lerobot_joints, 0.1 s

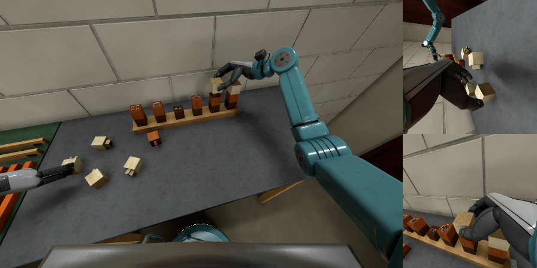R joints 62 15 -19 76 66 -73 25, 640 -68 162, -17 75 -64, 97 25 4, 34, tips 15 22 124, 21 71 125, 4 71 125. L joints 102 127 -109 126 126 -42 -119, 324 440 68, 63 11 -76, -18 98 0, 59, tips 15 -10 124, 21 -84 125, 4 -84 125. Torso joints 252. Base. Camera 165 0 459, 61 0 -79, 0 -100 0
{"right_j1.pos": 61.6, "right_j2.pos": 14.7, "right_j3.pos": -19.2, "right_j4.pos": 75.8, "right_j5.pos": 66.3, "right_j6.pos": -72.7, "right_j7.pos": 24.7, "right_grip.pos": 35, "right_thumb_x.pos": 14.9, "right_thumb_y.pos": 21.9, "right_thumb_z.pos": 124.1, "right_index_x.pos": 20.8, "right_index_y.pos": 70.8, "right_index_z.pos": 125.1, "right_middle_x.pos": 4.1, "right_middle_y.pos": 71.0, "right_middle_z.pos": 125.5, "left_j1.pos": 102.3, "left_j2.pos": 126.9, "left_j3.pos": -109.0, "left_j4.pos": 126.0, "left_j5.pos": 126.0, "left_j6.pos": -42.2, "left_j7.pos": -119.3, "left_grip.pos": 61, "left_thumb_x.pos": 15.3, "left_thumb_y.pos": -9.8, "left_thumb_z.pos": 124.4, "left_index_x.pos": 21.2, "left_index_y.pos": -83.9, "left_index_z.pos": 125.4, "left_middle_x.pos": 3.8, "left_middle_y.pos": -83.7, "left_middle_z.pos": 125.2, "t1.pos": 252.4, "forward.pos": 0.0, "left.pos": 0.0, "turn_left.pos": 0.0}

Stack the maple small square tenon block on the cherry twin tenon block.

{"right_j1.pos": 61.4, "right_j2.pos": 14.7, "right_j3.pos": -19.4, "right_j4.pos": 76.1, "right_j5.pos": 65.9, "right_j6.pos": -72.7, "right_j7.pos": 25.1, "right_grip.pos": 20, "right_thumb_x.pos": 16.5, "right_thumb_y.pos": 47.6, "right_thumb_z.pos": 116.4, "right_index_x.pos": 20.1, "right_index_y.pos": 55.3, "right_index_z.pos": 121.3, "right_middle_x.pos": 3.9, "right_middle_y.pos": 60.5, "right_middle_z.pos": 122.3, "left_j1.pos": 102.2, "left_j2.pos": 126.9, "left_j3.pos": -109.0, "left_j4.pos": 126.0, "left_j5.pos": 126.0, "left_j6.pos": -42.2, "left_j7.pos": -119.3, "left_grip.pos": 61, "left_thumb_x.pos": 15.5, "left_thumb_y.pos": -9.7, "left_thumb_z.pos": 124.4, "left_index_x.pos": 21.2, "left_index_y.pos": -84.3, "left_index_z.pos": 125.3, "left_middle_x.pos": 3.8, "left_middle_y.pos": -83.7, "left_middle_z.pos": 125.2, "t1.pos": 252.4, "forward.pos": 0.0, "left.pos": 0.1, "turn_left.pos": 0.0}
